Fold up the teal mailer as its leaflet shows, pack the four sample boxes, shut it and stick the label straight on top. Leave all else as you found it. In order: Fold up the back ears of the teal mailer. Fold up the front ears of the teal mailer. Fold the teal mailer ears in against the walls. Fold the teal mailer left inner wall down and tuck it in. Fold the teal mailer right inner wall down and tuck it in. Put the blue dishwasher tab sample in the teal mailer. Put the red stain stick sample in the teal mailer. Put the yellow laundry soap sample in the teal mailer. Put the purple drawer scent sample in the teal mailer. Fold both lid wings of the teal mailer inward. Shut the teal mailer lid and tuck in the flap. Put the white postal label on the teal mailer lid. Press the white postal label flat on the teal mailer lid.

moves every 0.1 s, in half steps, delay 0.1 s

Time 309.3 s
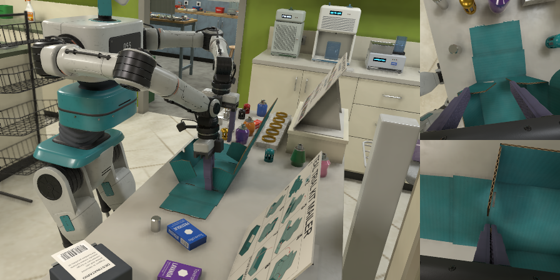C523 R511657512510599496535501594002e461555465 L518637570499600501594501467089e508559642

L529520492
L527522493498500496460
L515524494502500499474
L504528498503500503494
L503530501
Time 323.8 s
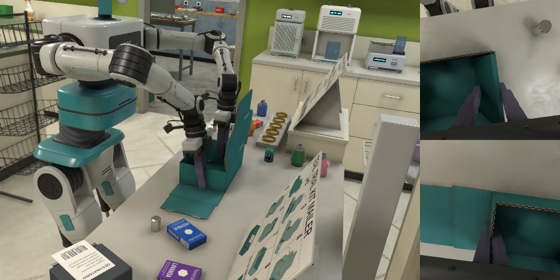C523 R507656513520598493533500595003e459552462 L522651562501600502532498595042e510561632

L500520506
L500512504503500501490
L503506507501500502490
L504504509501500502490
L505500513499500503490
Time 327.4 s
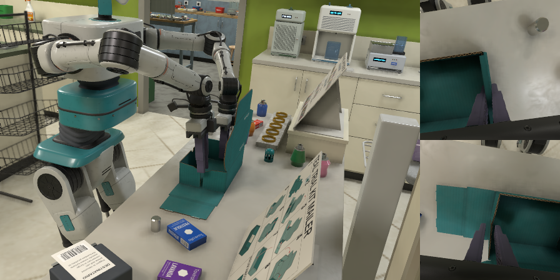C523 R504637509509600501531496595013e449543453 L524654566501600499532500595009e510562636

R475468426523498503500 L498502505498500501500
R472476418522500500495 L500500504493500503500
R469488415521500498500e407520443 L502500504487500505500
R469500415519500499500e414522456 L501500502483500507500
R473514420516500498500e425528466 L499500503483500507500
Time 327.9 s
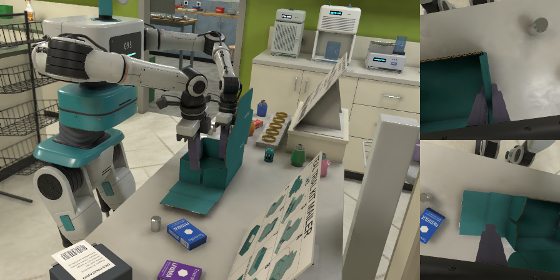C523 R497629487508597523530476592000e425548436 L524654567498600493532507595009e508563642

R476528428516500496500e433532474 L502500504483500507500
R481538445511500495500e454526484 L501500502483500507500
R487540464509500496500 L501500502486500504500
R494536481 L501500502490500502500
R499528492502500499500 L501500502494500502500
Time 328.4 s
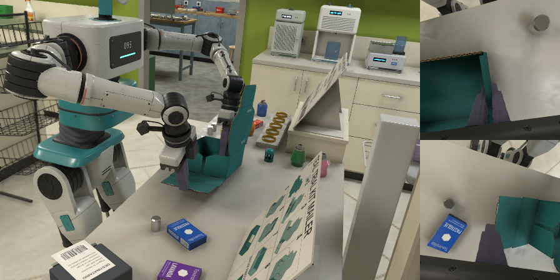C523 R492638472512593535529463588000e413555432 L524653567494598479531522592009e505565650

R500516500
R501504502500500500500
hold
R500500500
R501500502
R506500515
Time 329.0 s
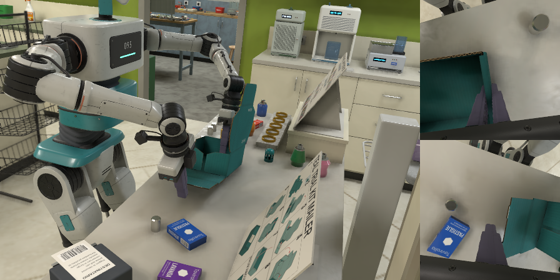C523 R492640472512593535529463588000e414556432 L524654568493597478531523592009e505565650

R509500527
R510502528
R508502525 L499500498504500498500
R505502517 L498500496509500496500
R504502516502500499500 L498500494514500496500
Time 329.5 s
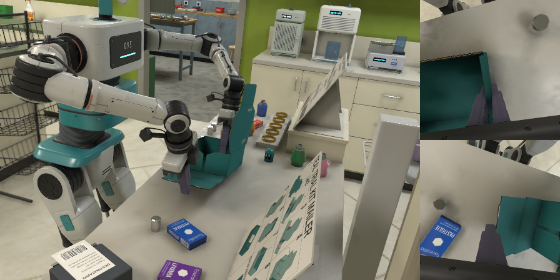C523 R494640477512593535529463588000e417556433 L524654568494598481531520593009e506564648

R504502516 L496500491516500496500
R504500516 L496502491517500495500
R506494519 L496504491517500495500
R508486525 L497506493514500496500
R511476532 L497510497508500499500
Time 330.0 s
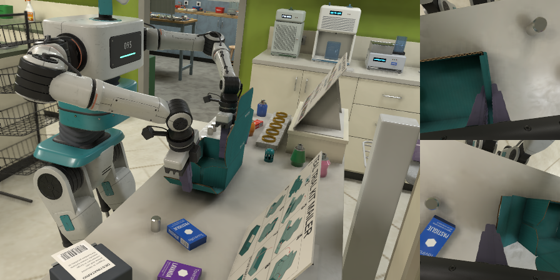C523 R495640481512593535529463588000e420555434 L524654567500600498532502595009e509562637

R514468540500500500520 L497516499
R516468543502500499500
R516472543506500498540e516482508
R515484541510498498540e516492506
R515494541512498497540 L497516499
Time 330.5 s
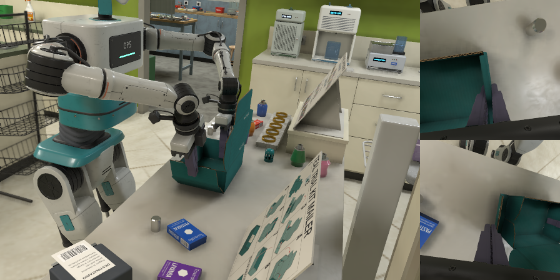C523 R498632492513592538529460587023e424552436 L524654567501600500532499595009e509562636

R516508543516500496540
R517516547516500496528
R520518548509500496500
R520516548504500498500
R516516543
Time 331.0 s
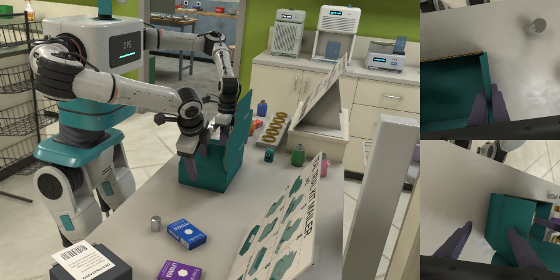C523 R503634505516587547527450582080e430556438 L524654567501600500532499595009e510562636

R513516536500500500491
R513514536498500501500
R513512536496500502482e534492520
R513516531494500502500e535488522
R512518528491498504500
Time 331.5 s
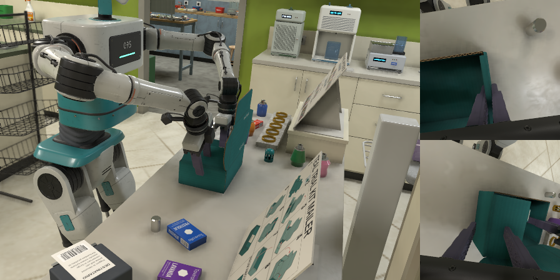C523 R506637515515588546528452583061e439555443 L524654567501600500532499595009e510562636

R507524517480498508500
R503528507470500510495
R503530501466500512500
R500528496466500512496
R500526496466500512500
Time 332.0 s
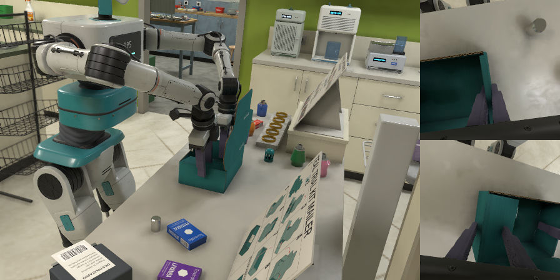C523 R507644518508597524530475592052e453549455 L524654567501600500532499595009e510562636

R500524496470500510500
R503516497481500506500
hold
hold
hold
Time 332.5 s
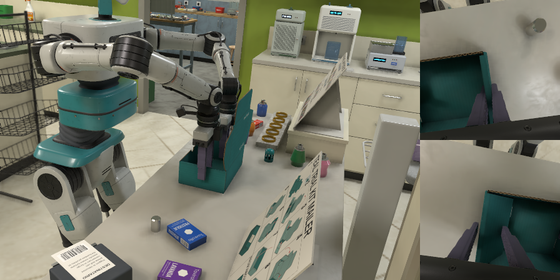C523 R507647518502600507531493595053e459548464 L524654567501600500532499595009e510562636

R500516500493502503494
R498528501484502504488
R498532501484502504500
R498528494487500505482
R498520496
